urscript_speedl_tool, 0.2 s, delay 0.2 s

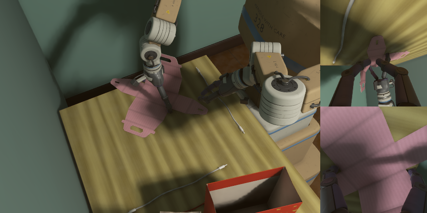R -81 956 778, 0 100 0, -54 0 84, 126, tips 0 -90 137, 0 90 137. L 84 901 723, -68 70 20, -42 -15 -89, 10, tips 0 13 146, 0 -14 147. Base. Camera 960, -6 80 60, 100 7 0

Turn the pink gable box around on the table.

speedl(in_tool([0.035, -0.009, 0.000, 0.01, 0.00, 1.16]), a=5) # right
rq_move(1) # right
set_thumb([0.000, 0.007, 0.000]) # right
set_index([0.000, -0.005, 0.004]) # right
speedl(in_tool([0.000, 0.000, 0.000, 0.00, 0.00, 0.00]), a=5) # left
rq_move(234) # left
set_thumb([0.000, 0.000, 0.000]) # left
set_index([0.000, 0.000, 0.000]) # left
set_base([0.000, 0.000, 0.00])
